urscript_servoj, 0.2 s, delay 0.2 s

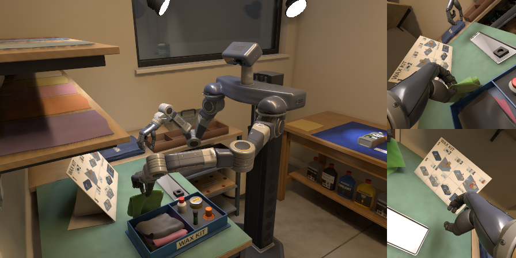R joints 69 35 -48 120 42 -89 7, 465 -297 965, 18 13 -97, 98 1 19, 31, tips 15 24 124, 23 69 125, 6 70 126, -10 41 66, -22 39 59. L joints 21 85 -84 37 126 -76 -80, 633 86 953, 5 -15 -99, 0 99 -15, 1, tips 16 -38 123, 24 -54 125, 6 -53 124, -10 -43 56, -22 -42 51. Torso joints 546. Base. Camera 955 988 1576, -49 -80 -35, -85 53 -3
servoj([1.2047, 0.6124, -0.8337, 2.0858, 0.7412, -1.5586, 0.1164]) # right
rq_move(174) # right
set_thumb([0.015, 0.024, 0.124]) # right
set_index([0.023, 0.069, 0.125]) # right
set_middle([0.006, 0.070, 0.126]) # right
set_ring([-0.010, 0.041, 0.066]) # right
set_little([-0.022, 0.039, 0.059]) # right
servoj([0.3583, 1.4922, -1.4647, 0.6534, 2.2011, -1.3253, -1.3905]) # left
rq_move(253) # left
set_thumb([0.016, -0.038, 0.123]) # left
set_index([0.024, -0.054, 0.125]) # left
set_middle([0.006, -0.053, 0.124]) # left
set_ring([-0.010, -0.043, 0.056]) # left
set_little([-0.022, -0.042, 0.051]) # left
set_torso([0.546])
set_base([0.000, 0.000, 0.0000])

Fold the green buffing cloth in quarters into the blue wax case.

rq_move(172) # right
set_thumb([0.014, 0.024, 0.124]) # right
set_middle([0.006, 0.070, 0.125]) # right
set_ring([-0.010, 0.041, 0.065]) # right
set_little([-0.022, 0.039, 0.060]) # right
servoj([0.3686, 1.4874, -1.4585, 0.6594, 2.2031, -1.3258, -1.3930]) # left
rq_move(255) # left
set_thumb([0.018, -0.060, 0.114]) # left
set_index([0.021, -0.041, 0.120]) # left
set_middle([0.005, -0.043, 0.119]) # left
set_little([-0.021, -0.041, 0.052]) # left
set_base([0.000, 0.000, 0.0002])
